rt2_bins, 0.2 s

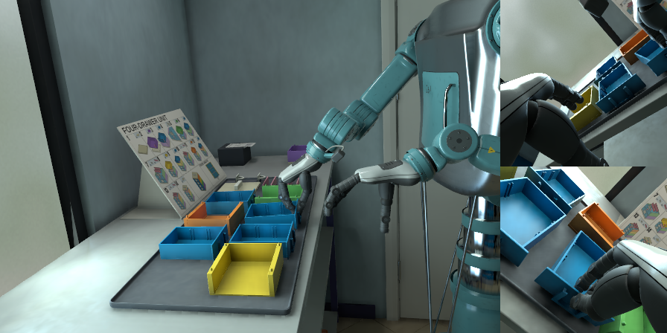R 492 50 841, 1 0 -100, 98 -18 1, 0, tips 14 41 123, 21 52 125, 1 53 124. L 388 243 883, 42 0 -91, -91 0 -42, 96, tips 15 12 123, 21 -106 124, 4 -106 125. Base. Camera 550 993 1184, 5 -97 -23, -100 -2 -9

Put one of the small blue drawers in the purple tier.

0 128 128 141 128 128 128 255 128 128 128 128 128 128 128 128 128 128 128 128 128 128 128 0 128 128 128 128 128 128 128 128 128 128 128 128
